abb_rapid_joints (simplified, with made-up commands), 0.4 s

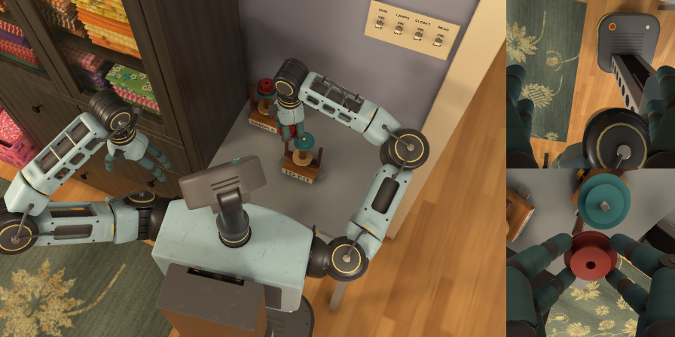R joints 107 24 -84 97 107 -100 -133, 423 -37 216, 0 1 -100, -88 -48 -1, 32, tips 20 -23 130, 19 25 131, -19 22 131, -19 -22 131. L joints 51 134 7 134 -22 106 -55, 178 274 327, 0 0 -100, 0 -100 0, 112, tips 19 66 131, 19 -66 131, -19 -66 131, -19 66 131. Torso joints 604. Base. Camera -312 -171 1361, 46 15 -88, 24 -97 -4
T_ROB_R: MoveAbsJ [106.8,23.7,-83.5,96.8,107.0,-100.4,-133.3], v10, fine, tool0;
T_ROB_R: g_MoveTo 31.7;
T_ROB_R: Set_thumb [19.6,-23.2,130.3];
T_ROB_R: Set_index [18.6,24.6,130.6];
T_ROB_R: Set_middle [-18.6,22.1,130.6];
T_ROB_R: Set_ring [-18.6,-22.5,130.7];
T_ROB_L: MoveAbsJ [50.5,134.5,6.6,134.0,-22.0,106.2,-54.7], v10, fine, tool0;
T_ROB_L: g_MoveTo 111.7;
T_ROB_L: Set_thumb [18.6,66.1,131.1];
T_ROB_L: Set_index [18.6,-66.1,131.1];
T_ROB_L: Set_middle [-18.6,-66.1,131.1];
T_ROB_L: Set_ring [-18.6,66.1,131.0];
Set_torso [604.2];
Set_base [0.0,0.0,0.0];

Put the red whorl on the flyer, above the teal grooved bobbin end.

T_ROB_R: MoveAbsJ [105.1,29.1,-82.8,103.5,106.3,-100.8,-151.3], v80, fine, tool0;
T_ROB_R: g_MoveTo 16.9;
T_ROB_R: Set_thumb [19.0,-12.0,127.1];
T_ROB_R: Set_index [18.6,5.2,124.9];
T_ROB_R: Set_middle [-18.6,5.4,124.9];
T_ROB_R: Set_ring [-18.6,-3.7,124.2];
